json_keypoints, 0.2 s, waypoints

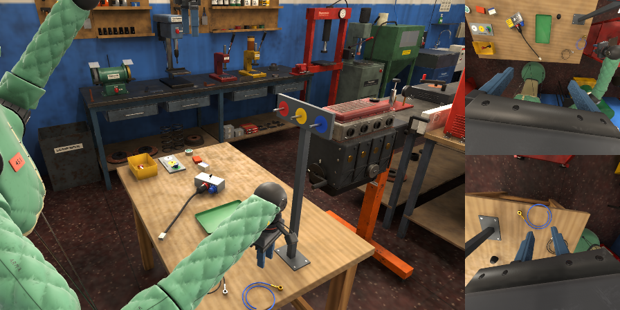R 809 -481 204, -1 0 -100, -86 -52 1, 34. L 730 -41 788, 0 0 -100, 0 -100 0, 110. Camera 489 -1062 865, 32 84 -44, 94 -35 0
{"right": {"points": [810.7, -480.8, 324.2, 832.6, -466.5, 204.0, 786.1, -494.6, 204.4]}, "left": {"points": [729.8, -41.2, 907.9, 729.6, -106.0, 787.8, 729.5, 24.0, 788.0]}}

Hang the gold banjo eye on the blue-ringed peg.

{"right": {"points": [876.0, -451.0, 251.9, 895.3, -432.2, 131.8, 857.2, -470.9, 131.9]}, "left": {"points": [729.4, -40.8, 908.3, 729.4, -105.7, 788.2, 729.3, 24.3, 788.3]}}
